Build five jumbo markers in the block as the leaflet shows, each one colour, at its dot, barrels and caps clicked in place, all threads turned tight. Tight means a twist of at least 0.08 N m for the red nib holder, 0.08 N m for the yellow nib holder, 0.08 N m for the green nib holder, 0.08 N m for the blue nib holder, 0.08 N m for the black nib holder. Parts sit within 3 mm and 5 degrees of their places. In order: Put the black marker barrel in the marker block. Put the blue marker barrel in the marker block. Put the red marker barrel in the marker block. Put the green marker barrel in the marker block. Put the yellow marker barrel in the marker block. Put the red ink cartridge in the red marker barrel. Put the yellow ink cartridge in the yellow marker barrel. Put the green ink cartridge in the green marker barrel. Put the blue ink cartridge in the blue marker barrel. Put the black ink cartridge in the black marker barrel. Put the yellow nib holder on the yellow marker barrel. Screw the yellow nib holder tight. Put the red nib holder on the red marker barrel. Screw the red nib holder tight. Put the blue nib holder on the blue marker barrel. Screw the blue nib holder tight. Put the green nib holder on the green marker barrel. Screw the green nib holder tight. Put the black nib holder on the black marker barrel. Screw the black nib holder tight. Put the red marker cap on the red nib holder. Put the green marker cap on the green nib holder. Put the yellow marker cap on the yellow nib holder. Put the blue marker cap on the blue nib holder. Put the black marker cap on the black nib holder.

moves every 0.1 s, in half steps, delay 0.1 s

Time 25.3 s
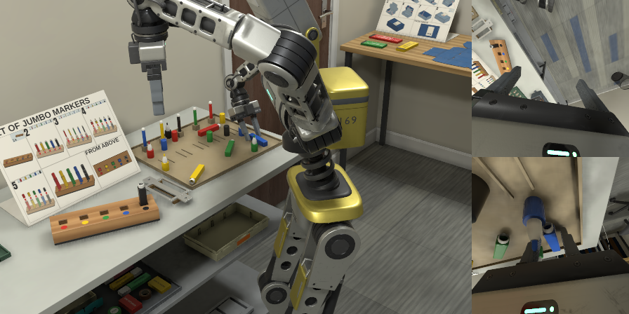C528 R510730717528587459582500557039e543634716 L456607514500600500512500401110e518579488

hold
R500500500500500500461
hold
hold
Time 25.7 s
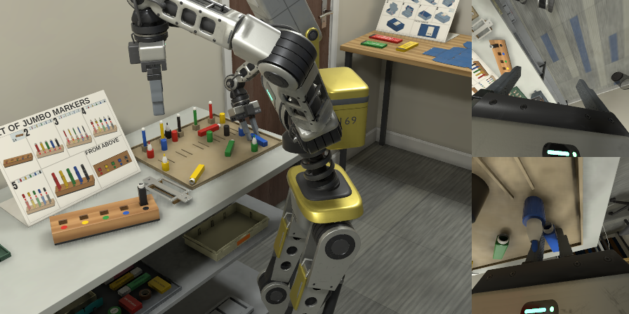C528 R511730717528587459582500557020e543634716 L456607514500600500512500401110e518579488

hold
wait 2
R500472500498498500500
R495444497497496503500
R480422486493486506500
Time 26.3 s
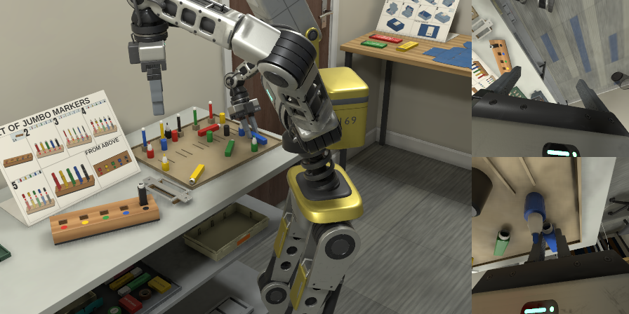C528 R510726717528587459582501557020e544634716 L456607514500600500512500401110e518579488

R459414473486476510500e512496497
R439420459479464515500
R428434449473456523500
R422446440471452525500
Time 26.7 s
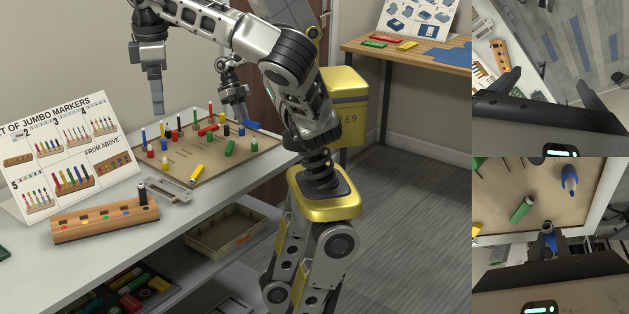C528 R501710711529585455568515572020e547632715 L456607514500600500512500401110e518578488

R417454436471454525500
R416462432472454527500e441518510
R416468432470454530500e436518509
R417472429470456530500
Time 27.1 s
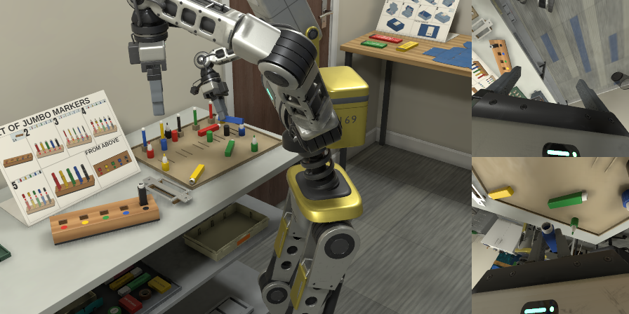C528 R483700697530580448534542584020e537634717 L456607514500600500512500401110e518578488

R417476427470458530500
R418480425473458531500
R420482422473458533500
R421484420471458536500
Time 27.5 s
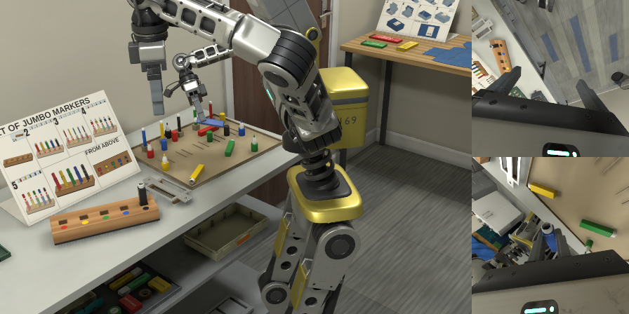C528 R465695681530575441495563577020e521636718 L456607514500600500512500401110e518579488

R423488420471460534500
R427490417471462534500
R426490415470462538500
R428492414470462540500e423500469
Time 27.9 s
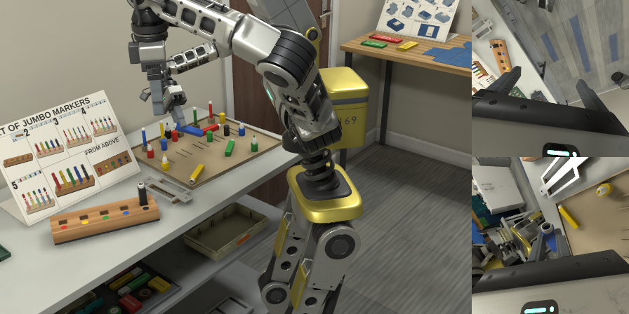C528 R449693663531569435457571555020e503636714 L456607514500600500512500401110e518579488

R432494413472464538500e421502461
R434496411472464539500e424508456
R435498409470466540500
R436498406471466542500
